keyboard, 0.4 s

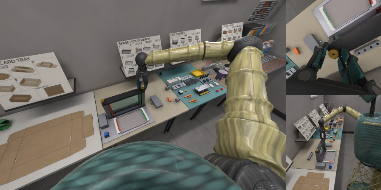R -4 524 556, 0 100 0, -92 0 39, 39. Base. Head -11 48. Camera 762, 0 75 67, 100 0 0

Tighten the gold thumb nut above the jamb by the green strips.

> q43
